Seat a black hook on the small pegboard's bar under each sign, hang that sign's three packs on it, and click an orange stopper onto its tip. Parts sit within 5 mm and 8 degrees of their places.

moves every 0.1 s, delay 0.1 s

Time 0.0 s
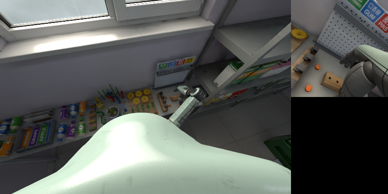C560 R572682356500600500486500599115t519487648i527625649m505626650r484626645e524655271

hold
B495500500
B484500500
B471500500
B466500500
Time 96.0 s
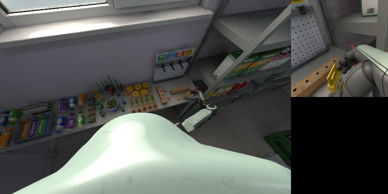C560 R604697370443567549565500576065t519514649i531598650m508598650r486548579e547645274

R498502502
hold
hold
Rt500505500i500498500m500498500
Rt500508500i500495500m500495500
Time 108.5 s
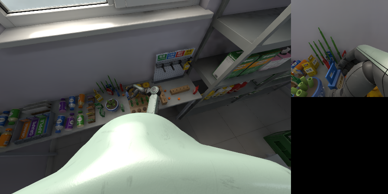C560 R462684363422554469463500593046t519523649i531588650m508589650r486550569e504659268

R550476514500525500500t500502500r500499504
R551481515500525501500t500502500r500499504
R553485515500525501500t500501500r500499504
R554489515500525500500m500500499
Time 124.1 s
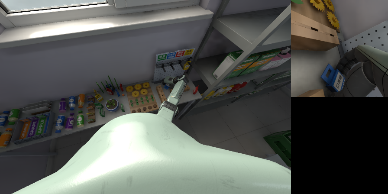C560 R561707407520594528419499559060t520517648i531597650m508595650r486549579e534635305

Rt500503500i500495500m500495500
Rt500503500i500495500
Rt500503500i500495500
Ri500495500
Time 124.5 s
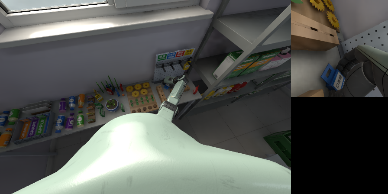C560 R561707407520594528419499559051t520521648i530594650m508590650r486549579e534634305

Rt499499500i501500500
Rt500504500i500499500m500497500r500500499
Rt500509499i500497500m500495499r500500496
Rt501512498i500495499m500494498
R500500499i500494499r500500496
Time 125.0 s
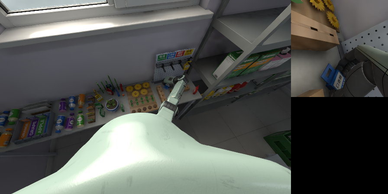C560 R561707407520594528419499559048t520523649i530592650m508589650r486549578e534635305

R500496499t500511498i500494499m500491498r500500497
R501488499500502502500r500500497
R502479498501506506500r500501497
R503476496502511511500t500510499i500497500m500493499r500501497
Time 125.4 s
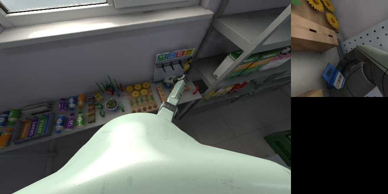C560 R561704407519594527420499560045t520525648i530589649m508588650r486549573e534635304

R504478494503516517500t500508499m500494499r500501497
R505480493504519522500t499507499i500498500m500495499r500501497
R506481493505521523500t499505499i500499500m499496499
R506481492505522523500t499503499i500500501r500501499
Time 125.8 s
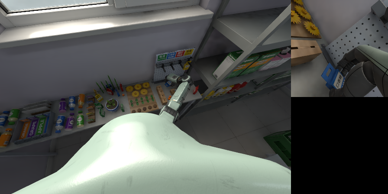C560 R562695404502596529438479576046t520524649i531589650m509588650r486550569e535640297

R504481491504521524500t500502500i500501500m500497499r500500502
R505481491504521524500r500499503
R505482492505522523500i500500499r500499504
R504482492505522523500t500505499i500499500
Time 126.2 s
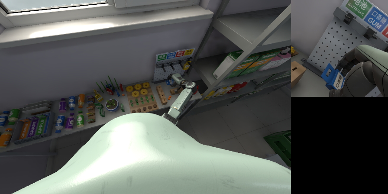C560 R564686401480590538477458588047t520523649i531590650m508588650r486550570e533646288

R504482491505521524500t500507499i500498500m500496499r500501500
R504482490505521524500t500508499i500497500r500501498
R503482491504521523500m500495499r500501497
R502483491504521523500r500501497
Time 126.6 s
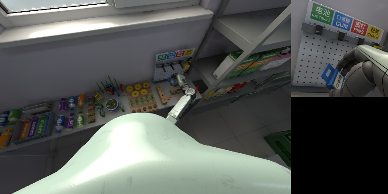C560 R565677398465577553523452584046t520524649i531590650m508588650r486551571e526653277

R502484491504521522500t500506499
R502484492504520521500t499504499i500499500m500496499r500499500
R501485493504518520500r500499502
R501487493504517518500t500504500m500497499r500499503
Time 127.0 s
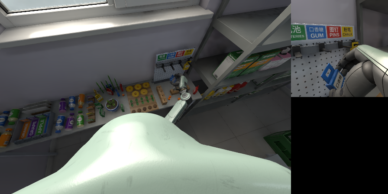C560 R566669395461560570562462568046t520523649i531589650m508588650r486551569e518657268

R501489495503516517500t500505500m500496499
R500489497503514516500t500506500
R500491499503513515500
R499494502503513514500t500504499
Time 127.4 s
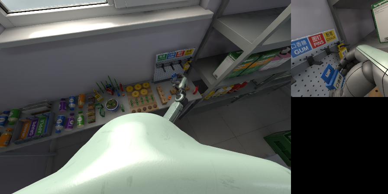C560 R567663393465546581585478549047t520523649i531589650m509588650r486550572e512659262

R500495505503512513500t500503499i499500500m499497499r500500501
R499497507502511511500r500499502
R499498508502509510500r500499502
R499499505502506507500t501506500i500499500
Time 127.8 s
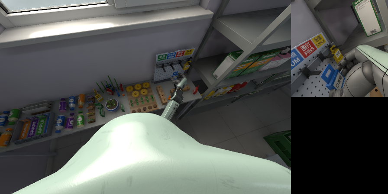C560 R567660395473537589595494532047t520523649i530590650m508588650r486550573e509660262

Rt501509499i501498500m500495499r500501498
Ri500497500r500501497
Rt500507499r500501497
Rt500504499i500499499m500496499r500501498
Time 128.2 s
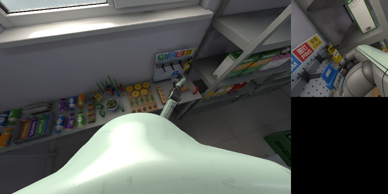C560 R567660396475534591596500526046t520524649i531590650m508588650r486550572e509660262

R499500502t499503500m500497500r500500499
R498500504t499503500i501500500r500499502
R497500508500501499500t500505499i500499500m500497499
R496500512t500506499m500496499
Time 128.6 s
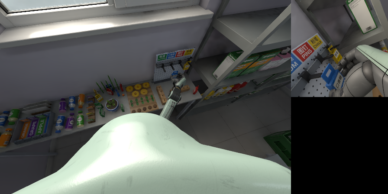C560 R566660397475534591596500527047t520523649i531589649m508588650r486550570e509660263

R495499516501501499500t500504499m500497499
R495499518t500504499
R494500520t500505499m500496499
R494500520t500507499r500500499
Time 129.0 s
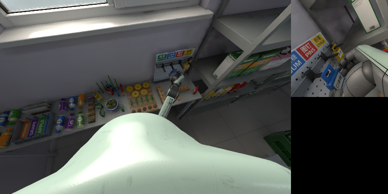C560 R564660404477533591597498525047t520523648i531589650m508588650r486550572e510659267

R494500520t501509499i500498500m500495499r500501498
R495500520i500497500r500501497
R496500516r500501497
R497500511t500507500
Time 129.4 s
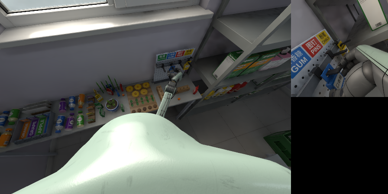C560 R562660413477533591597498525046t520524648i531590650m508588650r486550570e511657274

R498500505t500506500i500498500
Rt500505500i500499500m500496499
Rt500504499m500497499r500500502
R500500500t500503499i499500500r500499503
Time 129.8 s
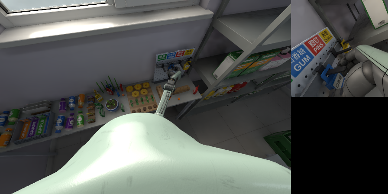C560 R561660416477533591597498525046t520523649i531589650m508588650r486551568e512656276

Rt500502500m500498500
Rt500501500i501500500m500499500r500500499
Rt500501500i501500500m500501500r500501497
Rt501500500i500501500r500501498
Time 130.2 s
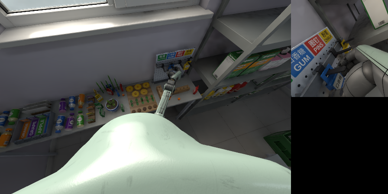C560 R561660416477533591597498525048t520522649i530590650m508588650r486550571e512656276

Rt500499500i500501500m500501500
Ri500502500m500501500
Rt500497500i500503500m500503500
Rt500495500i500505500m500505500r500499502
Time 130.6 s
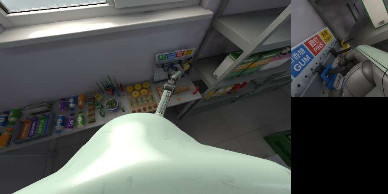C560 R561660416477533591597498525050t520521649i531591650m508590650r486551569e512656276

Ri500503500r500498506
Rt500498500r500498508
Rr500499507
R501499497r500500505
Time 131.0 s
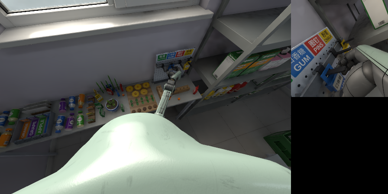C560 R561660416477533591597498525058t520517649i531595650m508594650r486549573e512656276

R502497492r500500503
R504493484
R506489477
R507482471
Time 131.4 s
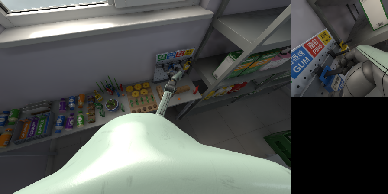C560 R562658412477533591597498525059t520517649i531595650m508595650r486549579e511657273

R506475468
R499474468500496498500
R489477471501491496500
R476486476502486494500
